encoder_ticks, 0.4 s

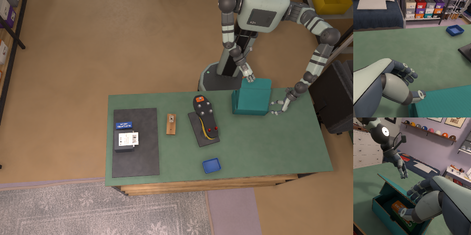R joints 136 9 13 125 -29 23 -18, 456 2 211, -5 55 -83, 92 36 18, 29, tips 12 18 104, 18 60 106, 4 60 105, -10 61 102. L joints 117 22 13 85 -13 -10 29, 614 152 142, -4 -76 -65, -87 -29 40, 29, tips 12 -19 104, 18 -60 106, 3 -60 105, -10 -61 102. Torso joints 815. Base. Camera 1338 -398 1492, -39 -1 -92, -14 99 5
3595,2150,2201,3472,1718,2311,1848,29,12,18,104,18,60,106,4,60,105,-10,61,102,3383,2302,2199,3016,1905,1939,2377,29,12,-19,104,18,-60,106,3,-60,105,-10,-61,102,815,0,0,2048

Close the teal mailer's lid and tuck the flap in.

3595,2150,2201,3473,1718,2311,1848,29,12,18,105,17,61,105,3,59,105,-10,61,102,3260,2206,2266,2842,1869,1809,2372,29,13,-18,105,18,-60,106,3,-60,105,-10,-60,102,815,0,0,2048
